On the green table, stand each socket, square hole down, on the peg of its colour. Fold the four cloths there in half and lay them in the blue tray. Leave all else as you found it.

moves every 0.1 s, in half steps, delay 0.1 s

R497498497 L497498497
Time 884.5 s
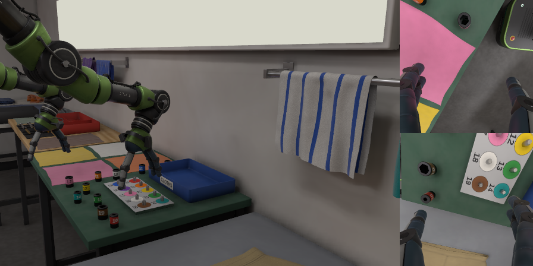C512 R454592516500600500557500582126t500425646i512574647m488574647e414506467 L358592586500600500443500418126t500575645i512426647m488426647e322503534

B502502498
B508507492
B517515483
B526522475
B533528469
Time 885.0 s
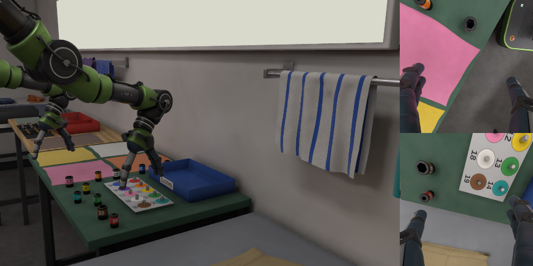C512 R456591517500600500560500580126t500425646i512574647m488574647e414505469 L362591590500600500440500420126t500575645i512426647m488426647e324502539

R498500509 B540532463
B545536458
B548538455
B549539454
B549539454
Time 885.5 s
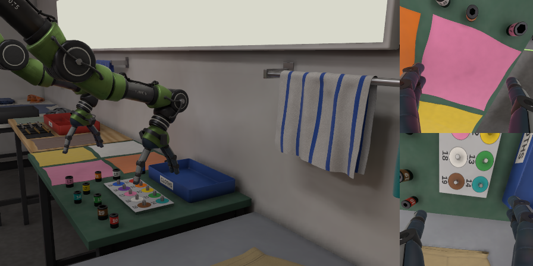C512 R466592526500600500570500571126t500425646i512574647m488574647e418505483 L382592610500600500430500429126t500575645i512426647m488426647e339502566

B547538455
B544536458
B539532463
B533527468
L496494493 B525522475
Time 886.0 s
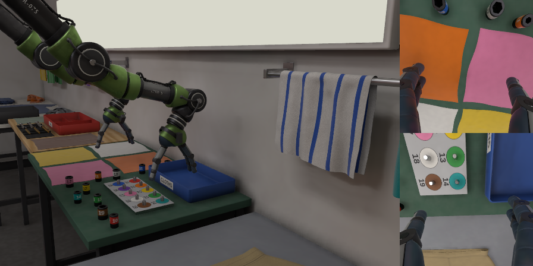C512 R479592533500600500581500558126t500425646i512574647m488574647e424506498 L411592631500600500419500442126t500575645i512426647m488426647e359502592

B517515483
B509508491
hold
hold
hold
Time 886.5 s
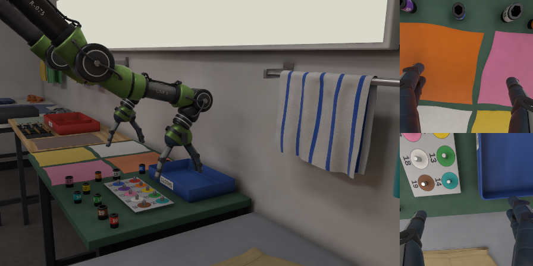C512 R482592533500600500584500554126t500425646i512574647m488574647e426506502 L419592634500600500416500446126t500575645i512426647m488426647e366503600

hold
hold
hold
hold
hold
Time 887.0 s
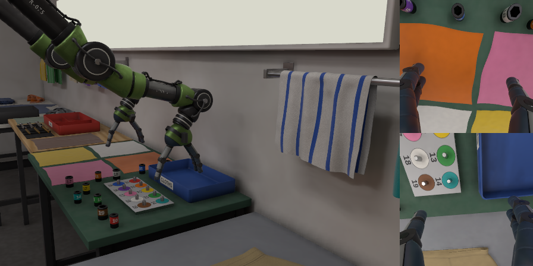C512 R482592533500600500584500555126t500425646i512574647m488574647e426505503 L419592634500600500416500445126t500575645i512426647m488426647e367502600

hold
R495496497500496500500t500505500i500495500m500495500 L495496497500504500500t500495500i500505500m500505500
R495498497500492500500t500512500i500488500m500488500 L495496497500508500500t500488500i500512500m500512500
R495500497500484500500t500511500i500489500m500489500 L493498498500516500500t500488500i500512500m500512500
R495500495500476500500t500511499i500490499m500490499 L489500498500524500500t500489500i500511500m500511500
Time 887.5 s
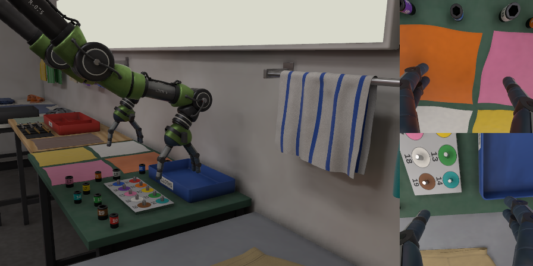C512 R482592533500600500582500557114t500434646i512565647m488565647e426505503 L419592634500600500415500448115t500567646i512435647m488435647e367502600

R492500494500468500500t500511499i500490499m500490499 L487498497500532500500t500489500i500511500m500511500
R492498492500462500500t500511500i500489500m500489500 L487498497500538500500t500489500i500511500m500511500
R490500492500460500500t500512500i500488500m500488500 L487498497500540500500t500489500i500511500m500511500
R490500492500458498500t500513500i500487500m500487500 L487500497502542500500t500489500i500511500m500511500
R492500494500458498500t500512500i500488500m500488500 L487498497502542500500t500489500i500511500m500511500
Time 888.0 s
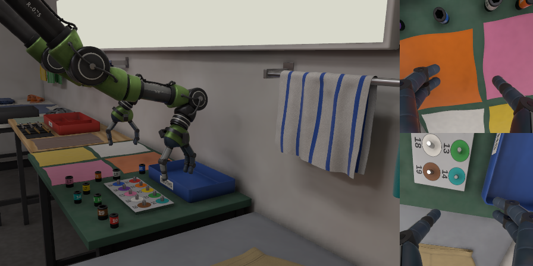C512 R481592532499600500564500577080t500451646i512548647m488548647e423508502 L417592634500600499404500473081t500550646i512452647m488452647e365506597

R492502492500460500500t500512500i500488500m500488500 L487498497502540500500t500489500i500511500m500511500
R492500494500460500500t500504500i500497500m500497500 L487498497500540500500t500489500i500512500m500512500
R490502492500460500500t500507499i500494499m500494499 L487500497500540500500t500497499i500502499m500502499
R490500492500458498500t500503500i500497500m500497500 L487500497500542500500t500488497i500509498m500509498
R490500492500460498500t500505500i500495500m500495500 L487500497500540500500t500498500i500502500m500502500
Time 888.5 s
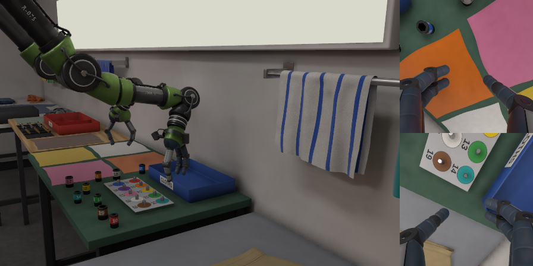C512 R480593531500600500536500593054t500464645i512536646m488536646e417512501 L415592634500600500400500505054t500536645i512465646m488465646e360511592

R489500490500460500500t500504500 L485498497502540500500t500489498i500509499m500509499
R489502490500460500500t500514497i500490498m500490498 L485498495502540500500t500501501i500501501m500501501
R489502488500458500500t500503500i500498500m500498500 L483500496502542500500
R487502489500458498500t500497501 L483498496500540500500
R485502487500460498500 L480498494500540500500
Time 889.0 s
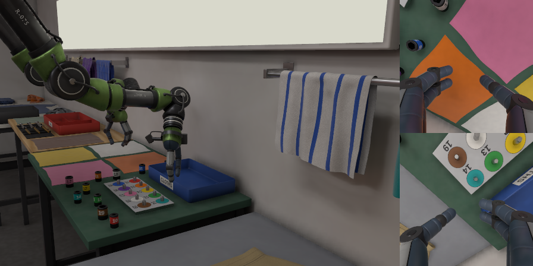C512 R478593529500600500504500600038t500473644i512529646m488529646e410517498 L412592633500600500407500537044t500531645i512470647m488470647e354516587

R485502487500460500500 L480498493500540500500
R482502484500460500500 L480498493502542500500
R481502482500460500500 L478498493502542500500
R477502481500460498500 L475498492500540500500
R476502479500458498500 L473498490500540500500
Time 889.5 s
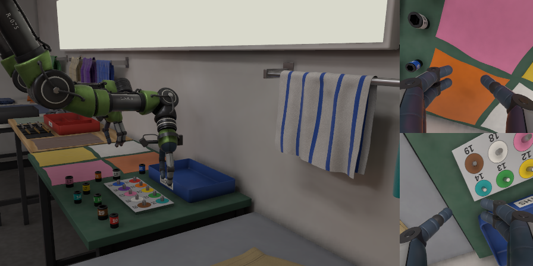C512 R474594525500600500473500596045t500468646i512530646m488530646e401523493 L407592632500600500423500564045t500532645i512470647m488470647e346522582

R472502476500458500500 L471496491500540500500
R471502474502460500500 L469496489502540500500
R466502471502460500500 L469496489500540500500
R464502470500460500500 L468496487500540500500
R461502466500460498500 L466494486500540500500
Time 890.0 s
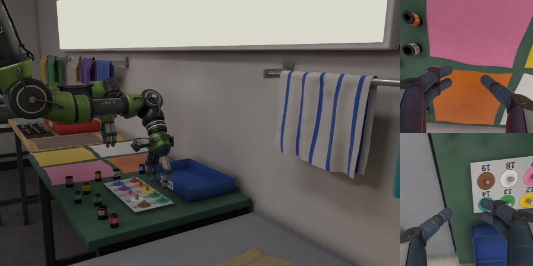C512 R469595521500600500446500584045t500468646i512530646m488530646e390528485 L402592630500600500445500583045t500532645i512470647m488470647e335527576

R459504465500460498500 L461494485502542500500
R456504461500460500500 L459494485500542500500
R456504461500458500500 L459494483500540500500
R456504463500458500500 L459494483500540500500
R456504463500460500500 L459494483500540498500
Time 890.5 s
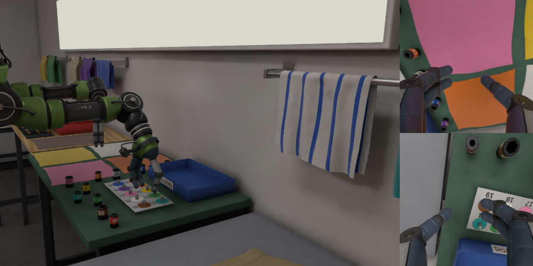C512 R459596512500600500420500560045t500468646i512530646m488530646e376531474 L393590626500600500477500597045t500532645i512470647m488470647e322530569

R456502463502460500500 L459494483500540498500
R456502461502460500500 L459494483500540500500
R456504461500460498500 L459494483502540500500
R456504463500460498500 L459494483502542500500
R456504463500460500500 L459494483500542500500
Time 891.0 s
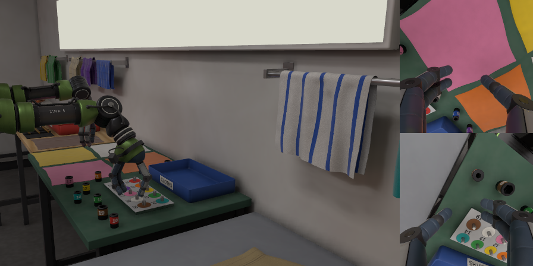C512 R450597504500600500406500535045t500468646i512530646m488530646e361530465 L384589623500600500506500600045t500532645i512470647m488470647e309531562

R458504463500460500500 L459492485500540500500
R461504466500462500500 L464494486500536500500
R464502470502468500500 L468494487500532498500
R474500477502476500500 L475496490500524498500
R482500484500484500500 L482498494500516500500
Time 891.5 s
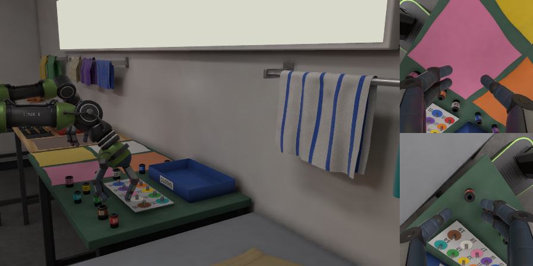C512 R440598496500600500400500504045t500468646i512531646m488530646e348527459 L376588619500600500537500593045t500532645i512470647m488470647e298530555

L491498496500508500500
hold
hold
hold
hold
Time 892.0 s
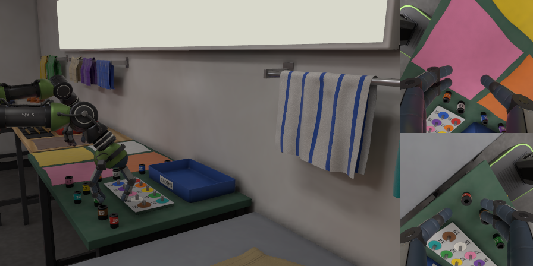C512 R439598495500600500400500498045t500468646i512531646m488530646e344526459 L374588619500600500542500591045t500532645i512470647m488470647e296529553

hold
Re496512499 Le500512500
Re495520497 Le500522500
R498498499e493530498 Le500532500
Re493534498 L500496500e500536500
Re495538497 Le502540501
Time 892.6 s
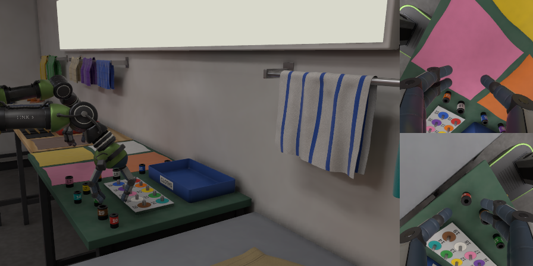C512 R439598495500600500400500499045t500468646i512531646m488530646e344529458 L374588619500600500542500591045t500532645i512470647m488470647e296532553

Re496542499 Le502544501
R500498500e498546499 Le503548503
Re498548499 Le505550503
Re500548500 Le505550505
Re500548500 Le507550504
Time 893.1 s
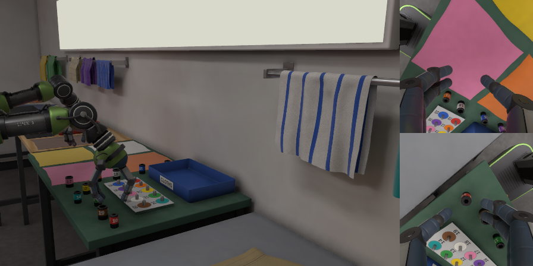C512 R439598495500600500400500499045t500468646i512531646m488531646e343539458 L374588619500600500542500591045t500532645i512470647m488470647e296542554

Re500548502 Le508550506
Re502550501 Le510550506
Re502548501 Le510550508
Re504544501 Le510544508
Re504536501 L498500499e510536506
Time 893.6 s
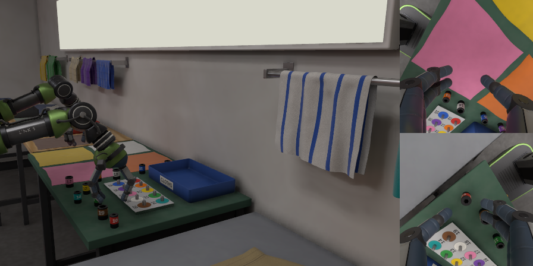C512 R439598495500600500400500499045t500468646i512531646m488531646e343550458 L374587619500600500542500591045t500532645i512470647m488470647e298554555

Re502528501 Le507528504
R498502499 L498502499
Re500512502 Le503512503
hold
R500500500
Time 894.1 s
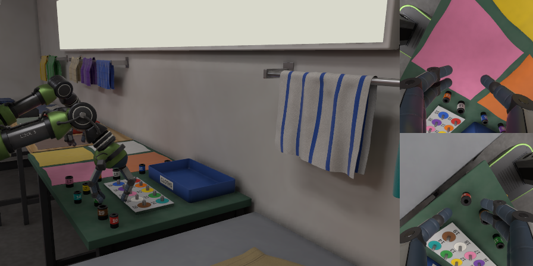C512 R439598495500600500400500499045t500468646i512531646m488531646e344556458 L374588619500600500542500591045t500532645i512470647m488470647e300559556

hold
hold
hold
R498504499t500504500i500497500m500497500
R498508500t500504499i500498500m500498500
R498518500t500512497i500492499m500492499
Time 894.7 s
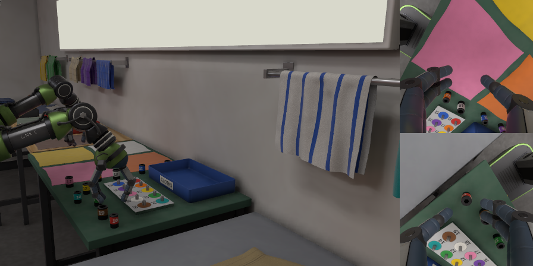C512 R439598495500600500400500499042t500470646i512529646m488529646e344556458 L374588619500600500542500591045t500532645i512470647m488470647e300560556

R500526502t500503500i500499500m500499500
R500534502t500509498i500493499m500493499
R501538504t500496502i500500501m500500501
R500542502500498498500t500496501
R500542500
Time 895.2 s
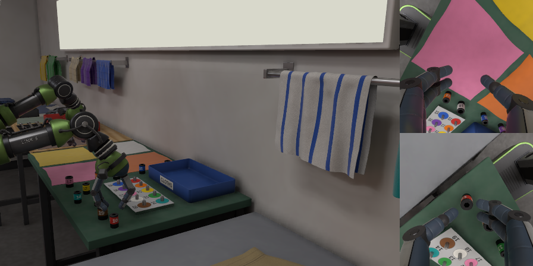C512 R439605495500600500400500499030t500477645i512524646m488524646e344556458 L374588619500600500542500591045t500532645i512470647m488470647e300560556

R498538500i500501500m500501500
R498534500
R498526500
R500516498
R500508498
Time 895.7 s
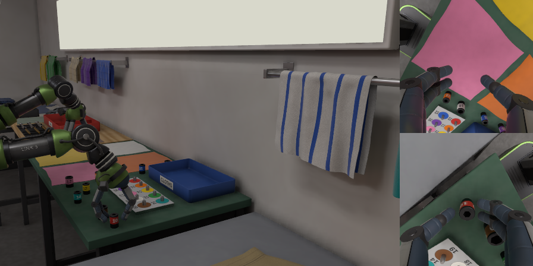C512 R439613496500600500400500498035t500473645i512526647m488526647e344556458 L374588619500600500542500591045t500532645i512470647m488470647e300560556

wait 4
R498498500
hold
R498498499
hold
hold
hold
Rt500505500i500495500m500495500
hold
Ri500495500m500495500
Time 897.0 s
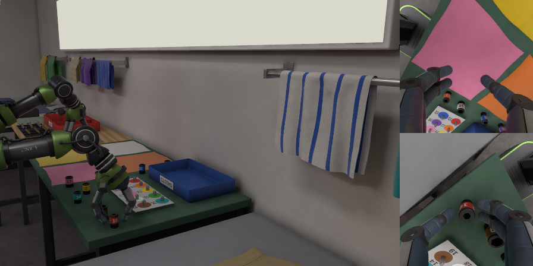C512 R439613495500600500400500498033t500474645i512525647m488525647e344556458 L374588619500600500542500591045t500532645i512470647m488470647e300560556

Rt500505500i500495500m500495500
Ri500495500m500495500
Rt500504500i500495500m500495500
Rt500504500i500495500m500495500
Rt500504500i500495500m500495500
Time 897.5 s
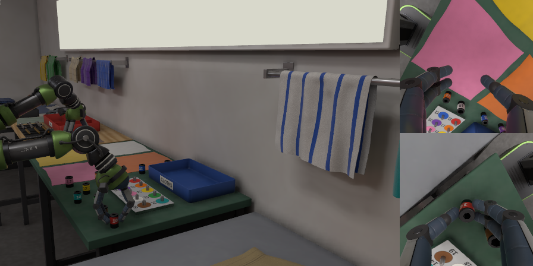C512 R439613495500600500400500498018t500481645i512517647m488517647e344556458 L374588619500600500542500591045t500532645i512470647m488470647e300560556

Rt500501500i500499500m500499500
Rt500505498i500496498m500496498
Rt500511495i500492496m500492496
Rt500515493i500489495m500489495
Rt500513494
Ri500489496m500490496
